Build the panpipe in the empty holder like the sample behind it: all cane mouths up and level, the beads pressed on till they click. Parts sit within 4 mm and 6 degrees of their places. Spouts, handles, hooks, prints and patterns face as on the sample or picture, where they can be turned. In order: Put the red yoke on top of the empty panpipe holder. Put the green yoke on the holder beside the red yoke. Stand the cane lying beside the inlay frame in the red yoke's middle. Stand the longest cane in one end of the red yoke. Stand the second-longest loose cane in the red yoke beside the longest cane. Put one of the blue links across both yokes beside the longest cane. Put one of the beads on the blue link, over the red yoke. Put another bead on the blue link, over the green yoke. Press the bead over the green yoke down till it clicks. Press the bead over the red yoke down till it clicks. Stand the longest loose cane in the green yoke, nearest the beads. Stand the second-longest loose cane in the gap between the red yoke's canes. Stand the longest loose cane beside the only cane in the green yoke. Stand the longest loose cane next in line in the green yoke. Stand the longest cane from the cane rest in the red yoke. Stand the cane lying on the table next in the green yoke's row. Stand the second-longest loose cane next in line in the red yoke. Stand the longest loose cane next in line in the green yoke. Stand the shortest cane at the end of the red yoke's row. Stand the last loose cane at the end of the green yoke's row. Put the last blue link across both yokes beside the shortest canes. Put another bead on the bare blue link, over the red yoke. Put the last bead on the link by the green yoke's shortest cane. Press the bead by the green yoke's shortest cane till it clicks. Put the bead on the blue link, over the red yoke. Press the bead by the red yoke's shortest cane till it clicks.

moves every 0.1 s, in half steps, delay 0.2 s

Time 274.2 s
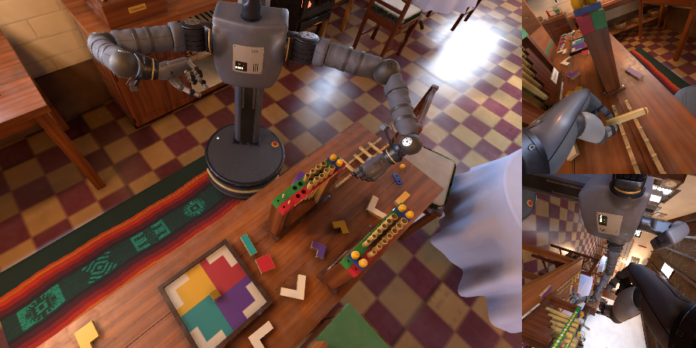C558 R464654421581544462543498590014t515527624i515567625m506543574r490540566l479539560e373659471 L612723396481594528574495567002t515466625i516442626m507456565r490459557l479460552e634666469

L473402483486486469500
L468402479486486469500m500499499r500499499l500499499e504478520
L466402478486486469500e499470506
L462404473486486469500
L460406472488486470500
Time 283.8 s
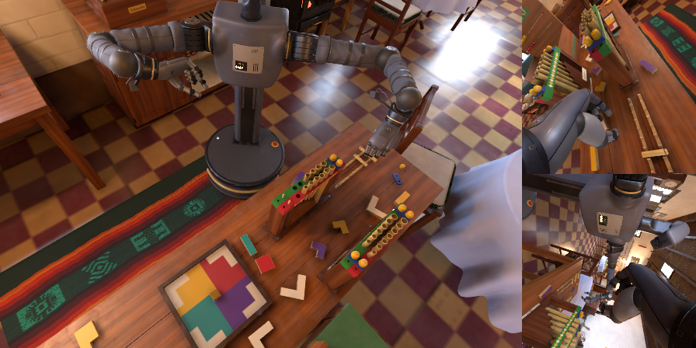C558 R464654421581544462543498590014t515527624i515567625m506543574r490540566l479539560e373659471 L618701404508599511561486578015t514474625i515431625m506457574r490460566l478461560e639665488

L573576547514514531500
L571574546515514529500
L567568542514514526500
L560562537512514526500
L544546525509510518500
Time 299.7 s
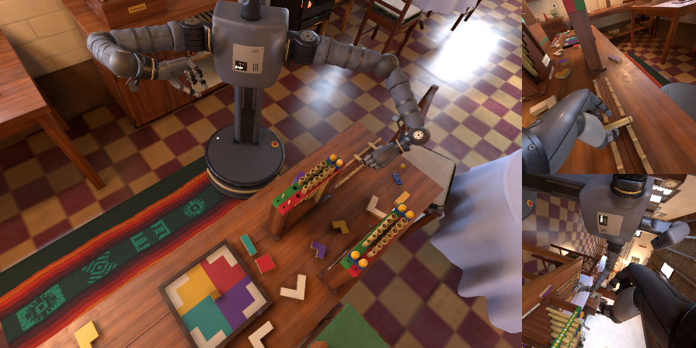C558 R464654421581544462543498590014t515527624i515567625m506543574r490540566l479539560e373659471 L630736419472590533577500564012t515472624i515433625m506457574r490460566l478460559e638669483

L501514498
Lt500497500i500504500
Lt500497500i501504500
L502504496t500496500i501504500
Li500504500
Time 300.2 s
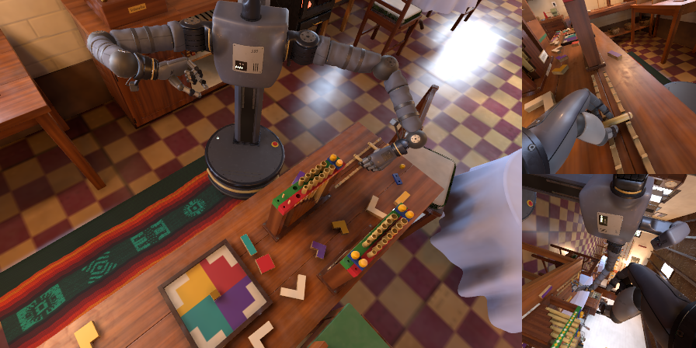C558 R464654421581544462543498590014t515527624i515567625m506543574r490540566l479539560e373659471 L630740419472590533577500564004t515467624i515438625m506457574r490460566l478460559e638670481

Lt500499500i500501500
Lt500495498i501505498m500500499r500500499
Lt500492497i501508497m501500497r500500497l501500497
Lt499495498i500504498
L501504498t499496499i500503499m500500497r500500497
Lm500500497r500500497l500500498
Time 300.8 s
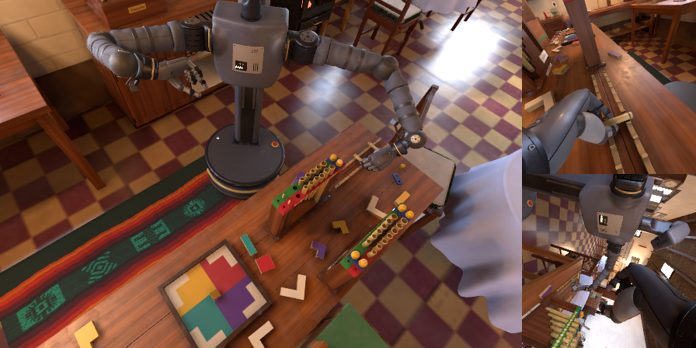C558 R464654421581544462543498590014t515527624i515567625m506543574r490540566l479539560e373659471 L630740419473590533577500564001t516466624i516441625m506457573r490460564l478460558e638670481

L503504499m500500497
Lm500500497r500499498l500499498
hold
hold
L501498498
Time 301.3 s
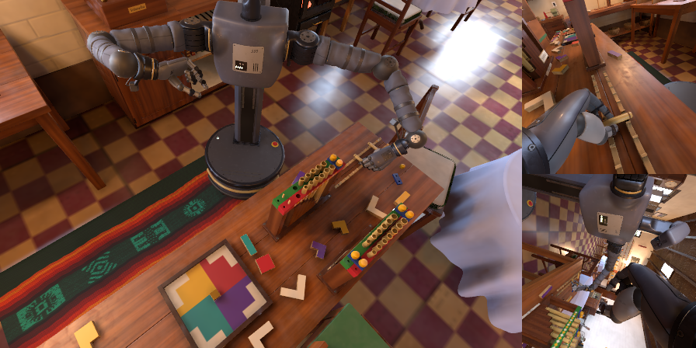C558 R464654421581544462543498590014t515527624i515567625m506543574r490540566l479539560e373659471 L630740419473590533577500564002t516465624i516441625m507456568r490460560l479460555e638670481

L501492498
L498476495499500497500
L494462493499498497500
L484446486497496492500
L473434477495494487500
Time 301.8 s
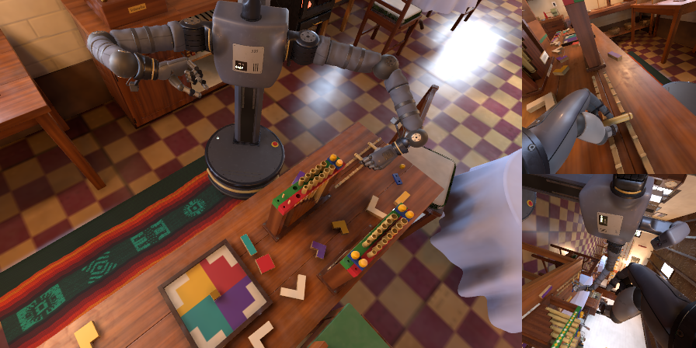C558 R464654421581544462543498590014t515527624i515567625m506543574r490540566l479539560e373659471 L630737419473591532577500564002t515465624i516441625m507456567r490459560l479459554e638669483

L459424465493490481500
L450420457493486477500
L442418453492486474500
L441418452491486472500
L441418452491486472500
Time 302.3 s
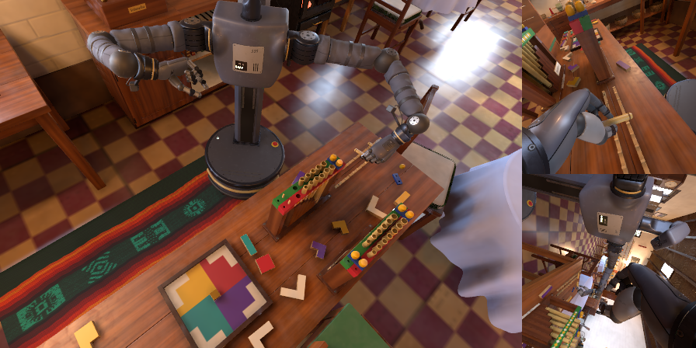C558 R464654421581544462543498590014t515527624i515567625m506543574r490540566l479539560e373659471 L622719412484595526571493570002t515465624i516441625m507456567r490459560l479459554e640667489

L441418451488484473500
L441420451490484473500
L441420451490484473500
L441420451491486472500e483466450
L441420452491486472500e478456443
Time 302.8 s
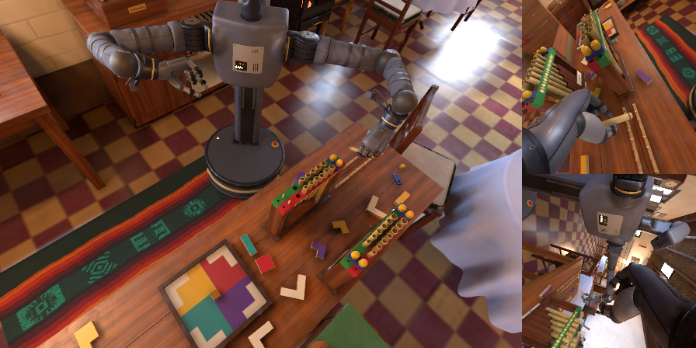C558 R464654421581544462543498590014t515527624i515567625m506543574r490540566l479539560e373659471 L607696400506599516558484580002t515465624i516441625m507456567r490459560l479459554e638664482

L441418452491486472500e471456438
L441422452491486472500e464454435
L440428448489484471500
L439436447489484471500
L434452447489484471500t501495499i501505499
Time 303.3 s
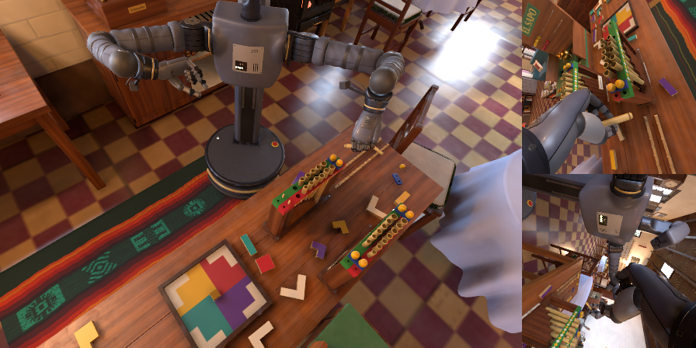C558 R464654421581544462543498590014t515527624i515567625m506543574r490540566l479539560e373659471 L592674388529595510541478588002t515465624i516441625m507456567r490459560l479459554e629653462

L433468445488484468500t501496499i501504499
L432484442488484468500
L432492442488484468500
L432498442489484466500t500494498i500506498m500499499r499499499e416460452
L432502442489484466500t500493498m500499498r499499498l500500499
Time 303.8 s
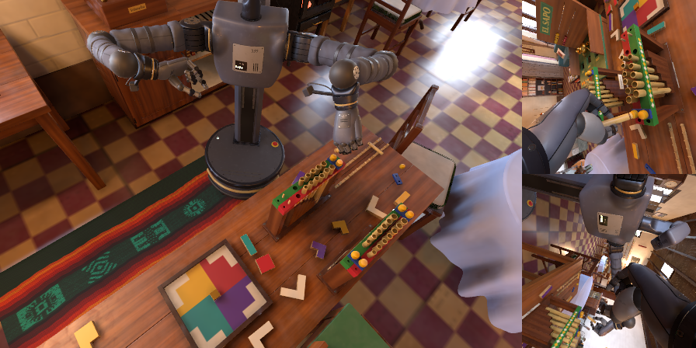C558 R464654421581544462543498590014t515527624i515567625m506543574r490540566l479539560e373659471 L576662374553584506521479596002t516465624i516441625m507456567r490459560l479459554e611641442

L432502442487484467500t501492498i501508498m500500497l500499498
L432506442488484468500t501491497i502509497m500500497r500499498
L433510440488484468500t501490497i502510497r500499498l500499498
L433514440488484468500
L436522444488484468500
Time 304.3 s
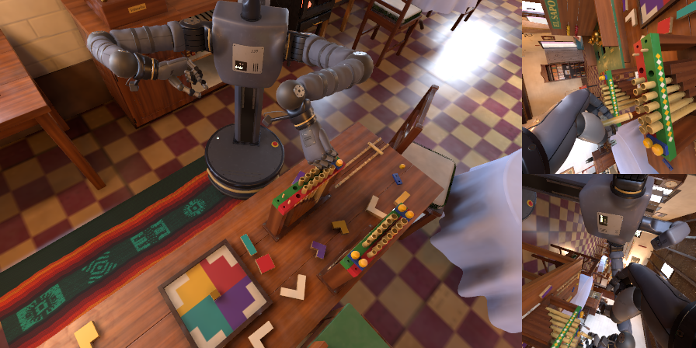C558 R464654421581544462543498590014t515527624i515567625m506543574r490540566l479539560e373659471 L559660360575566508501487599001t515465624i516441625m507456564r490458558l478459552e583636428

L441528446489486471500m500499499
L455528455492490479500
L470522469495494487500
L485514480497498492500t501491497i501509497
Lt501495498i500505498
